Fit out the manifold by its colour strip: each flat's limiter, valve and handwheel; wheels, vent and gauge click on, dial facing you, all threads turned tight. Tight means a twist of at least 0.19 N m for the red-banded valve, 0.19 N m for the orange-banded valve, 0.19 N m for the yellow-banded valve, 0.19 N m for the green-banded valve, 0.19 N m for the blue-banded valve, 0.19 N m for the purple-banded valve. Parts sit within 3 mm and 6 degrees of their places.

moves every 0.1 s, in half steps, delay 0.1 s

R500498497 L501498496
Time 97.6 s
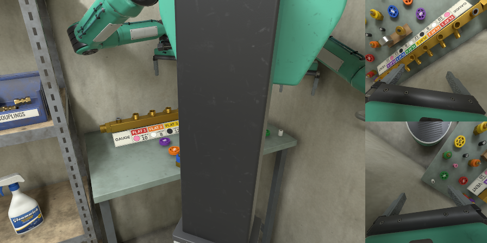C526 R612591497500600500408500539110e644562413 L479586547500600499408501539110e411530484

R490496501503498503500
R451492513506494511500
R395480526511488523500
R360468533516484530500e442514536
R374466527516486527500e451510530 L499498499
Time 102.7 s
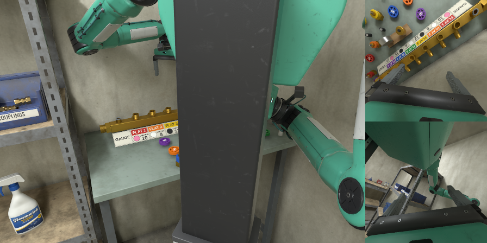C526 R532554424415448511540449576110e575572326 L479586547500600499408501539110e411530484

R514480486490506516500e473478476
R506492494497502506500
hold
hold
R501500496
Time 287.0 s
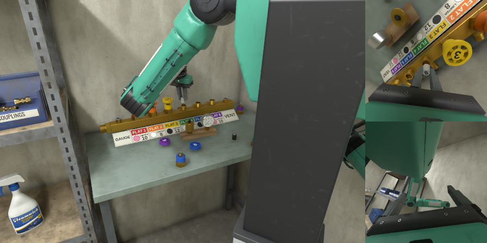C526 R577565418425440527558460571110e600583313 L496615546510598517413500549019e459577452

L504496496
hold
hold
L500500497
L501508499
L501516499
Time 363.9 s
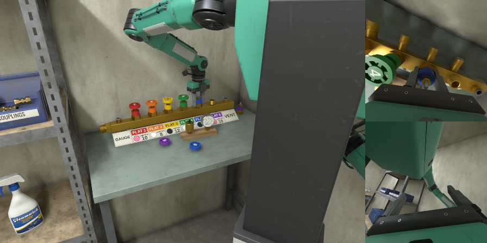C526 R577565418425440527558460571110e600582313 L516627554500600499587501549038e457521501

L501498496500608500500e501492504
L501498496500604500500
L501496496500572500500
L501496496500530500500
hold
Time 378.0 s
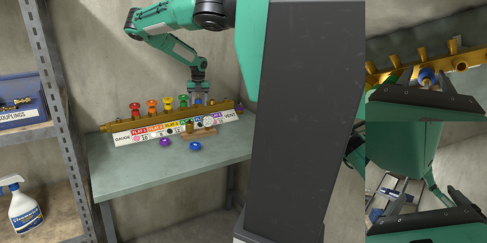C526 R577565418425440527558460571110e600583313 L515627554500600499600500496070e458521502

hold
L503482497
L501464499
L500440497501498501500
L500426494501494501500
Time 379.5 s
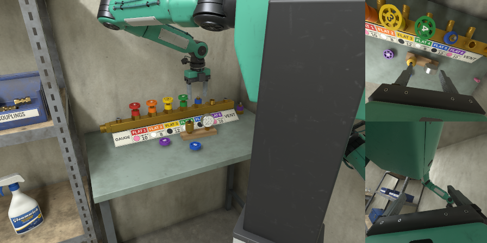C526 R577565418425440527558460571110e600583313 L513606524500600500587500549070e440509485

L493528422500464500500
L493532425499464499500
L496538428499466499500
L496542431500466500500
L496548434500464500500
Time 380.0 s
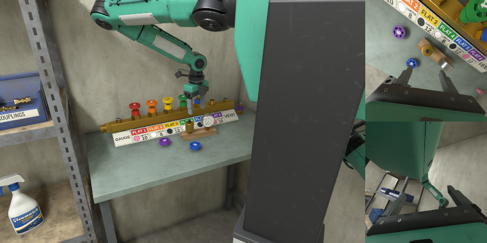C526 R577565418425440527558460571110e600583313 L511615504500600499566500575070e437508481

L496552439500464500500
L496558445500466500500
L496564451500464500500e520524523
L497564463500466500500e520528523
L499562476500470500500
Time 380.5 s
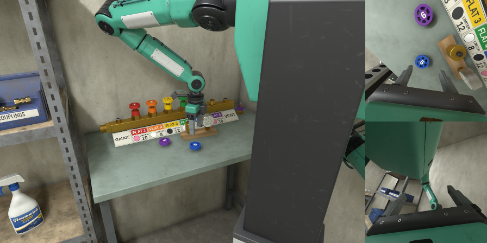C526 R577565418425440527558460571110e600583313 L509631490500600500538500592070e439513484

L499554482500474500500
L501540490500480500500
L501522496
L500508497500496500500
hold
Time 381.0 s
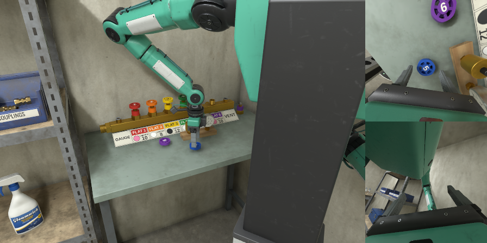C526 R577565418425440527558460571110e600583313 L509642487500600499521501598070e444521488

hold
L501516499
L500532497
L501532496
L500522497
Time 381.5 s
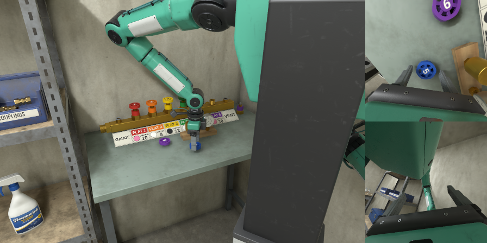C526 R577565418425440527558460571110e600583313 L509647487500600499521501598070e445523489

L501510499
hold
L500498497
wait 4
L500500500
hold
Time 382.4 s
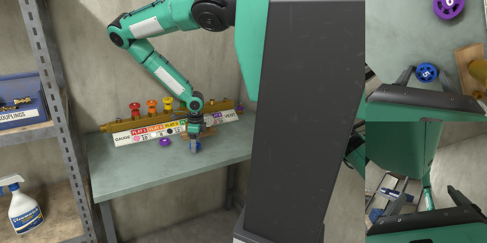C526 R577565418425440527558460571110e600583313 L509649487500600499521501598070e446525489

L501498499
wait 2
L500498497501500501460
L500498497501500501460
L501498499500500500460
L501498499500500500460
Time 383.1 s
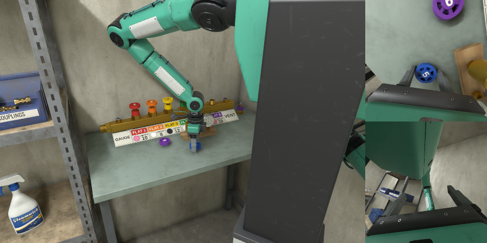C526 R577565418425440527558460571110e600583313 L509649487500600500521500598050e446525489

L500498497500500500490
L501498496500500500490
L500488497500500500490
L501472499
L501450501500496500500
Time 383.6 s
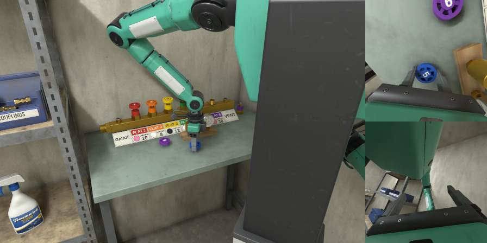C526 R577565418425440527558460571110e600583313 L509648487500600499521501598049e446525489

L503432508500488500500
L503420523500482500500
L504414538500480500500
L507416555500480500500
L507424566500480500500
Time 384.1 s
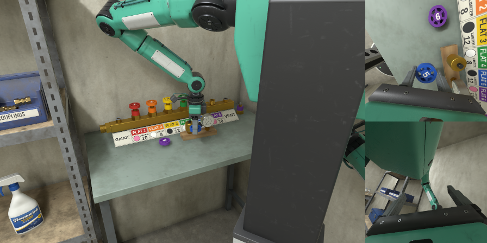C526 R577565418425440527558460571110e600583313 L509628494500600499508501600049e440514484

L509434576500478500500
L510442581500478500500
L510448586501478501500
L510454589501480501500
L510460592500480500500
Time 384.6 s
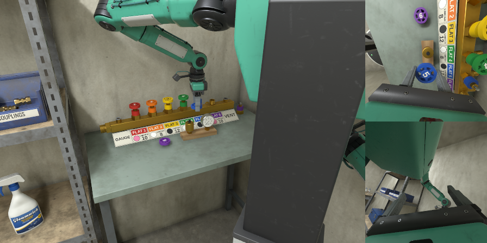C526 R577565418425440527558460571110e600583313 L511613513500600499489501599049e438509483

L510466592501480499500e523504528
L510472595503478500500e528506534
L510478598501478501500e531510537
L510488589500480500500
L507496575500484500500
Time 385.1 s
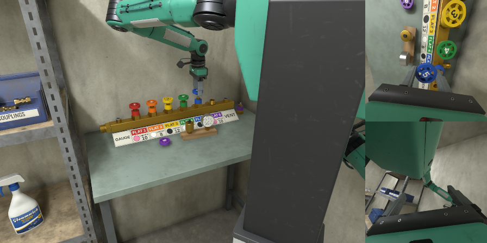C526 R577565418425440527558460571110e600583313 L514605542500600499468501595049e445511491

L504506555503488500500
L503516534503490500500
L501516516
L501506504
L501500499
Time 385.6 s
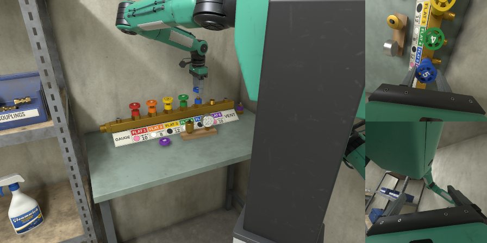C526 R577565418425440527558460571110e600583313 L515608553500600499460501592049e451515497

hold
hold
L501510499
L501520499
L501524499
L501520499
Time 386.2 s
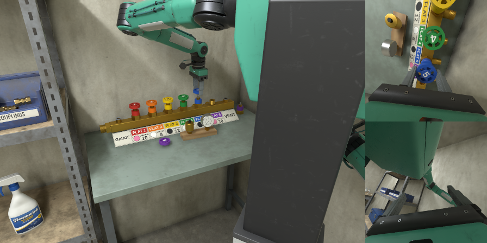C526 R577565418425440527558460571110e600583313 L516611554500600499460501592049e452516498

L501520499
L500520497
L501522496
L501532496
L500536497
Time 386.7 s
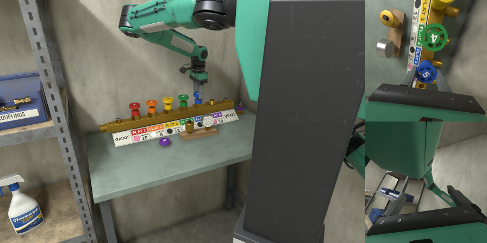C526 R577565417425440527558460571110e600582313 L516615554500600500460500592049e454518499

L500538497
L500540497
hold
hold
L500516497
L500496497
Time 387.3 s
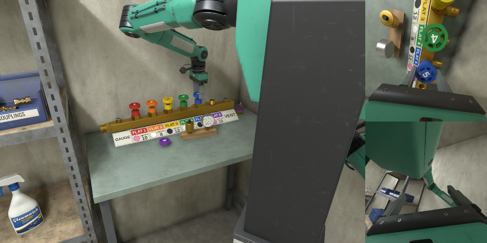C526 R577565417425440527558460571110e600583313 L516615554500600500460500592049e454518499

L501492496
L501490496
hold
hold
L501496496
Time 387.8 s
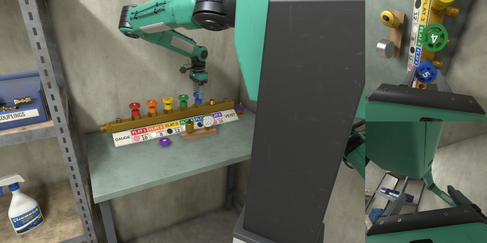C526 R577565418425440527558460571110e600583313 L516615554500600499460501592049e453518498

hold
hold
hold
L500496497
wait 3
L500496497500500500515
hold
hold
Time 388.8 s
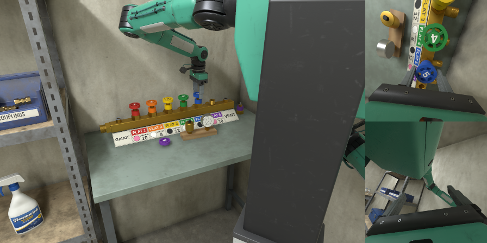C526 R577565418425440527558460571110e600583313 L515615554500600499460501592063e453518499

hold
hold
L503484497501500499500
L503462497
L520452494503500497500
L549458490503498494500
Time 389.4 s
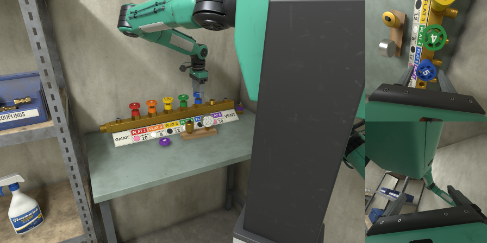C526 R577565418425440527558460571110e600583313 L516612554501600500460501592064e452517498

L581478487
L602498485501500496500
L610514485
L606524484501500496500e562530539
L605528483503500494500e567530538
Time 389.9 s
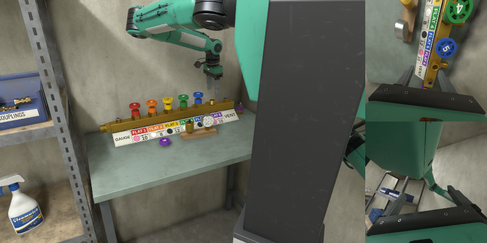C526 R577565418425440527558460571110e600583313 L537608551504600501459501591064e460521504

L605528483e568532534
L606534481501500496500e575536532
L606536484503500494500
L602540485
L599544486
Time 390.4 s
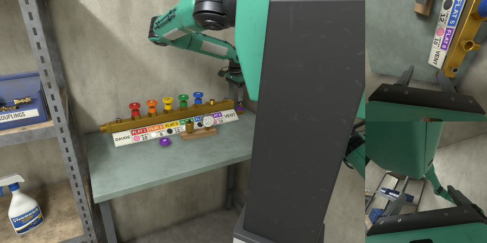C526 R577565418425440527558460571110e600582313 L565617547508600503459501591064e480530513

L596548486
L595552484
L583554484e588536505
L566554487
L545548494
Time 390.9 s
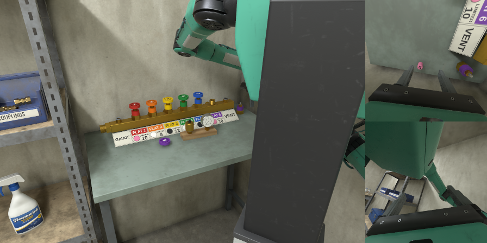C526 R577565418425440527558460571110e600582313 L590631543509600503459501591064e503541516

L525542494
L508526497
hold
L500498497
hold
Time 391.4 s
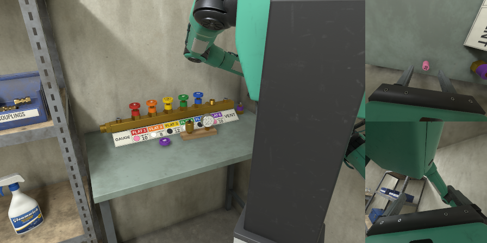C526 R577565418425440527558460571110e600582313 L597641543509600503459501591064e512546514

L501498499500500500478
L500506497
L500520497
L499526496
L499520496
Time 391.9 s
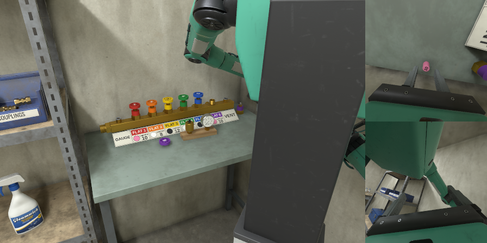C526 R577565418425440527558460571110e600582313 L597643543509600503460501591042e512547514

L500510497
hold
hold
L500498497500500500473
hold
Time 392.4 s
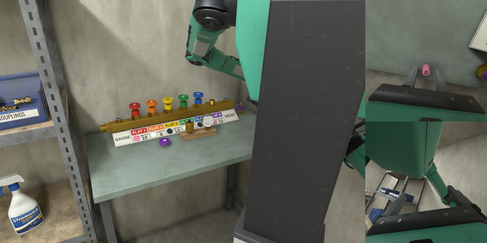C526 R577565418425440527558460571110e600582313 L597646542509600503459501591042e513549513

hold
hold
hold
L501486499
L499470499500498500496
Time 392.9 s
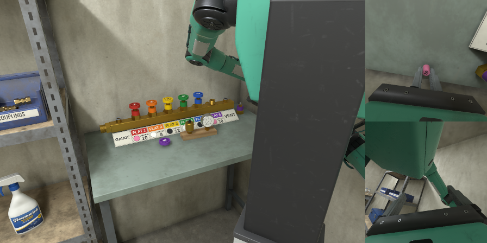C526 R577565418425440527558460571110e600582313 L597646542509600503459501591018e513549513

L482456504500492500500
L460450509500482500500e455470511
L438448517500474500500e436466507
L424448520500470500500e428466502
L417448522500468500500
